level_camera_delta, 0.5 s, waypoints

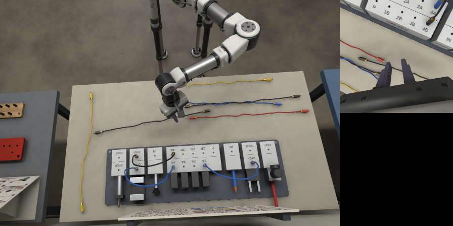R -3 983 324, 20 95 -25, -77 -1 -64, 24. Base. Camera 1110, -4 94 33, 100 4 0

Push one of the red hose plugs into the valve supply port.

R534528522533446545504 B500500500
